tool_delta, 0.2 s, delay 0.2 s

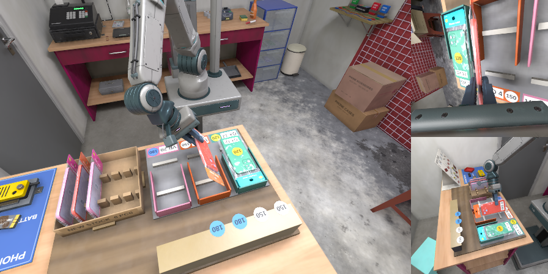R -28 460 421, 54 83 16, -79 56 -24, 10. Base. Camera 595, -1 73 69, 100 1 0

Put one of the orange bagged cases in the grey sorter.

R499510538499499500497 B500500500
